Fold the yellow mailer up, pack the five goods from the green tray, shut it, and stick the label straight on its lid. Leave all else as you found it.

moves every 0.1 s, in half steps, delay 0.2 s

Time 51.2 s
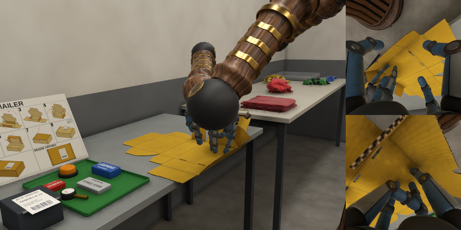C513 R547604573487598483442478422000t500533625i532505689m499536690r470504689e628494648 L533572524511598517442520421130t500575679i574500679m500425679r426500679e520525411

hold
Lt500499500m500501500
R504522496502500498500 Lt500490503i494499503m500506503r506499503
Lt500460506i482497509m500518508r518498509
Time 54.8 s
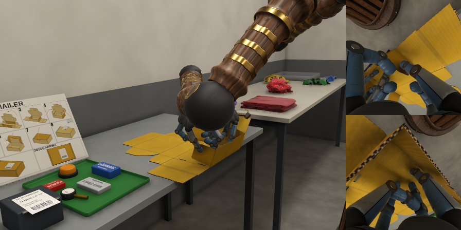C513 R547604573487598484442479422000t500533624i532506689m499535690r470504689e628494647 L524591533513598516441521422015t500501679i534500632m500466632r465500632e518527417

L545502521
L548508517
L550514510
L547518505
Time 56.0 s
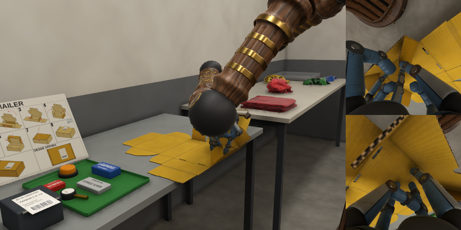C513 R547604573487598484442479422000t500533623i532506689m499535690r470504689e628494647 L540587540512598517441521422014t500500679i534500632m500466632r465500632e521533426

L574504457t500501500e520504467
L570514458e519502470
L547542470e515502476
L521566488e513502486
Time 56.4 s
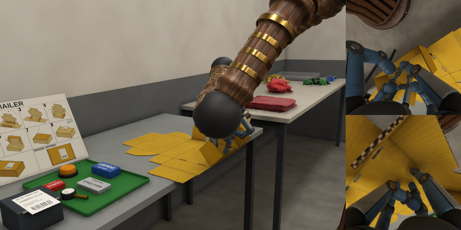C513 R548604573487598484442479422000t500533623i532506689m499535690r470504689e628494647 L552586533512598517441521422014t500500678i534500632m500466632r465500632e523533421

L484554514e503506508
L456528533e495506525
L456508533e493504527
L465498524t500499500e494502521
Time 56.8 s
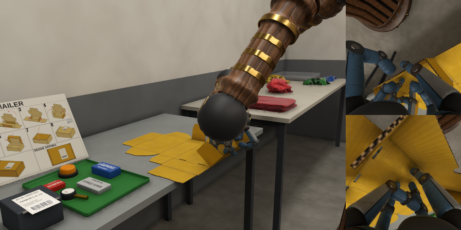C513 R547604573487598484442479422000t500533623i532506689m499535690r470504689e628494647 L553596533512598517441521422015t500500678i534500632m500466632r465500632e525534419

L472494519
L478492515t500500501
L501472488
L518450462t500500499
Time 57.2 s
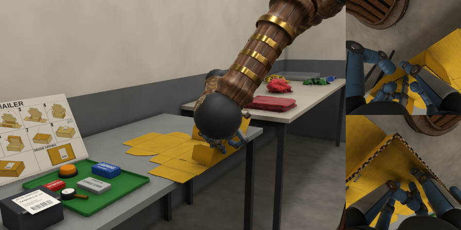C513 R547604573487598484442479422000t500533623i532506689m499535690r470504689e628494647 L546596538513598516441521422014t500500679i534500632m500466632r465500632e524535424

L505434455t500501500
L476428465t500500499e485478474
L445442476e482478482
L426464486t500499500e478474486
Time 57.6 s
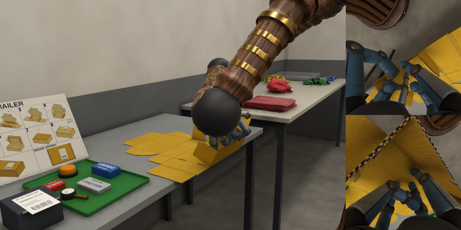C513 R547604573487598484442479422000t500533623i531506689m499535690r469504689e628494647 L546584531512598517441521422015t500501679i534500632m500466632r465500632e522531419

L417484494e477474491
L411498498e479478496
L407504501
L407504501
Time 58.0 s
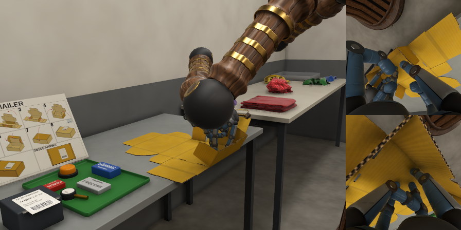C513 R547604573487598484442479422000t500533623i531506689m499535690r470504689e628494647 L529577529513598517441521422015t500500679i534500632m500466632r465500632e518526415

L410504502
L416502502
L448502500
hold
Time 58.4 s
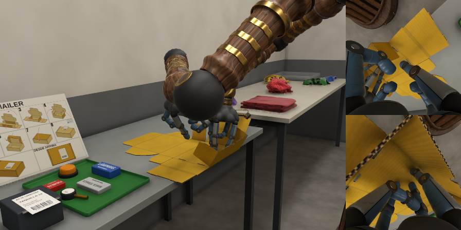C513 R547604573487598484442479422000t500533623i531506689m499535690r470504689e628494647 L508577529513598516441521422014t500500679i534500632m500466632r465500632e513521415

hold
hold
hold
hold
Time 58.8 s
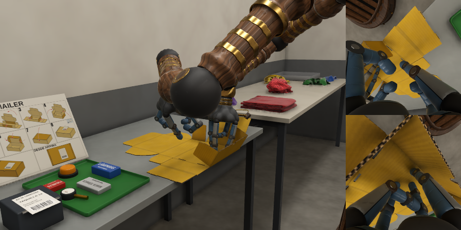C513 R547604573487598484442479422000t500534623i531506689m499535690r469504689e628494647 L504577529513598517441521422014t500500679i534500632m500466632r465500632e511520416

L500502500
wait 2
L465516512502500500500
L428530524504500498500
R504522496502500502500 L415534528505500495500
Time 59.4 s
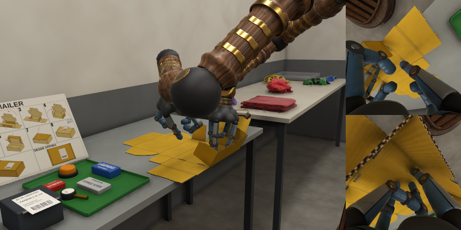C513 R547604573487598484442479422000t500533623i531506689m499535690r470504689e628494647 L504578529512598517441521422014t500500679i534500632m500466632r465500632e511520416

R505520495507500507500 L415534528507500495500
R505520495509500511500 L417534528508500497500
R505520495510500513500 L419536528508500497500
R505522495510500513500 L428548524506500497500
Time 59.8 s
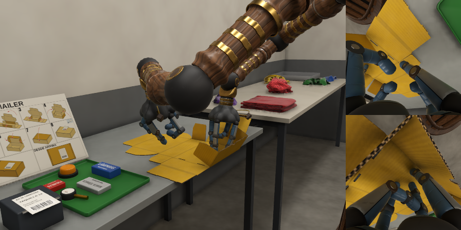C513 R548604573484598486442479421000t500533623i531507689m499535690r469504690e629495647 L486585536516597520442526423014t500500679i534500632m500466632r465500632e507519423

R504522498510502513500 L444564519506500499500
R502522498512502513500 L467580510508500499500e509518523
R502520498511500511500t500501500 L493584505508498499500
R500520498507500507500 L517554522
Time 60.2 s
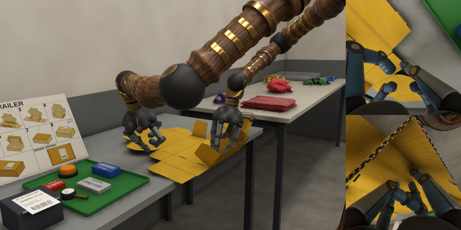C513 R549604572475597492444479420000t500534622i529507688m499535690r467504690e633498647 L471596541520595524442531425014t500500679i534500632m500466632r465500632e504519432

L533518542
L540502552500500502500
R496520504 L538500548
R495520505497502494500 L526494529
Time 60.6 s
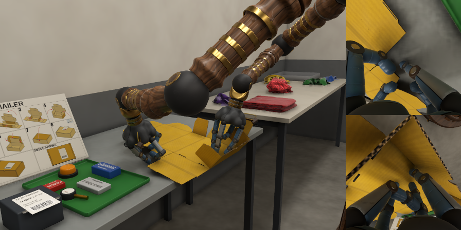C513 R549604571470595496445479419000t500534623i529506688m499536690r467503690e635500647 L473607546521594527443534425014t500500679i534500632m500466632r465500632e507524437

R493520505493502489500 L514484513t500501500e494494503
R493520505490500485500 L509474509t500502500e490488499
R493522505490500485500 L512466515t500501500
R493522505490500485500 L514466520t500499499
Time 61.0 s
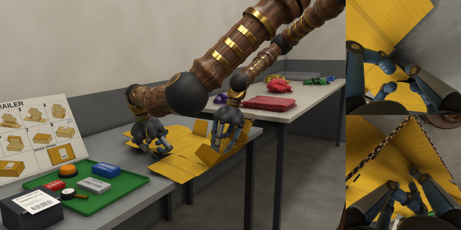C513 R549604572475596492444479420000t500534623i529506688m499536690r467503690e633498647 L479605553520594527443533425015t500501679i534500632m500466632r465500632e507524441

R495522505490500485500e475492497 L517470522t500498499
R496522502493502491500e483498496 L521476526
L526482529t500497499
Rt500500499 L526488531
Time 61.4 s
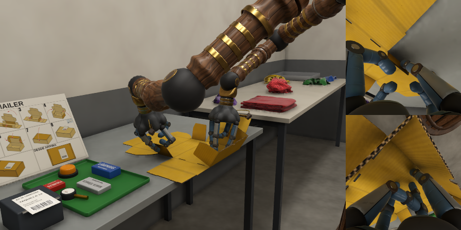C513 R548604573486598484442479421000t500534623i530507689m499536690r469504690e628494648 L482598558520594527443534425017t500503680i534500632m500466632r465500632e505522442

Rt500501500 L526494533t500496498
R504522496t500500499 L526500533
L526506531
L526514529t500498499
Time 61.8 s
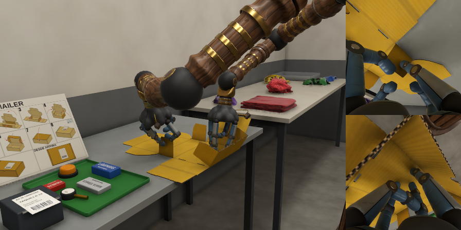C513 R547604573487598483441479422000t500534623i532506689m499536690r470504689e627493648 L487595564520594527443533425016t500501679i534500632m500466632r465500632e504522447

L524520529t500498499
L521524526e503504524
L519530522
L514534518
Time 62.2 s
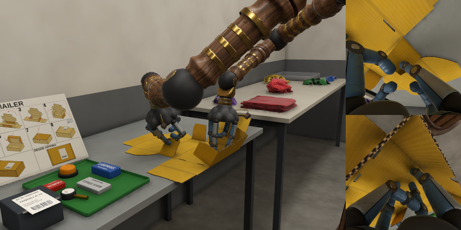C513 R547604573487598483441479422000t500533623i532506689m499535690r470504689e627493648 L493598571520594527443534425013t500499678i534500632m500466632r465500632e505523452

L512528513t500501500
L502484500
L490438487t500502501
L481418478e475472473
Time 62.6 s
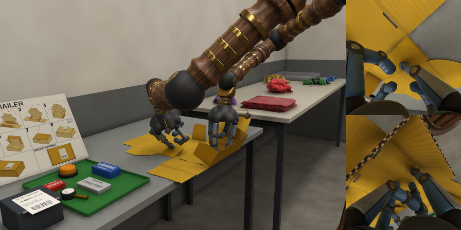C513 R547604573487598483441479422000t500533623i532506689m499535690r470504689e627493648 L496604576520594527443534425012t500498677i534500632m500466632r465500632e507525457

L481420472e475470473
L474424465e476470469
L471434457500498496500
L478460446498482486500
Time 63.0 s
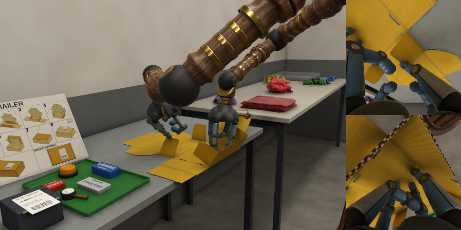C513 R547604573487598483441479422000t500533623i532506689m499535690r470504689e627493648 L493588572519594527443534425015t500500679i534500632m500466632r465500632e503520451

L489484437499464474500
L494496432499456470500
L494496432499456472500
L496498434497456470500e542528443
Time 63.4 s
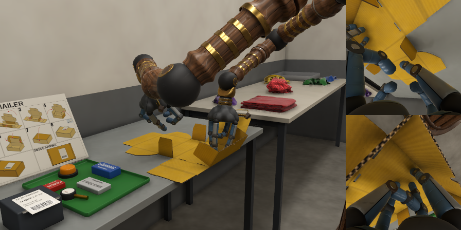C513 R547604573487598483441479422000t500533623i532506689m499535690r470504689e627493648 L488578560525592530458538418014t500500678i534500632m500466632r465500632e504520440

L496498434497456470500
L496498432499456470500
L497498438499460474500
L498500464498476484500
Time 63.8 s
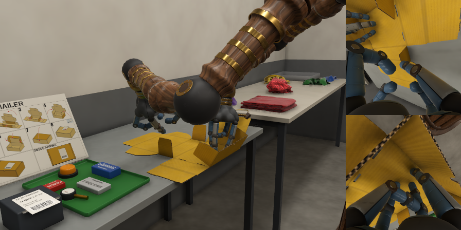C513 R547604573487598483441479422000t500533623i532506689m499535690r470504689e627493648 L487577546532586540498542409014t500500678i534500632m500466632r465500632e514528427

L501502488
L500502500
hold
Lt500510504m500505502
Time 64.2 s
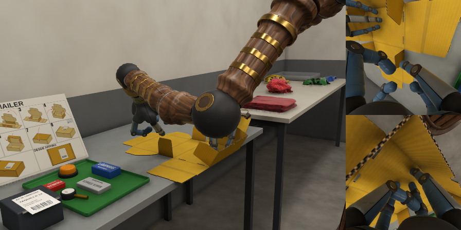C513 R547604573487598484441479422000t500533623i531506689m499535690r470504689e627493648 L487577537534582546521541411014t500500678i534500632m500466632r465500632e523533421

Lt500511504
Lt500511504m500500504
Lt500510503m500493506
Lt500513503m500493506
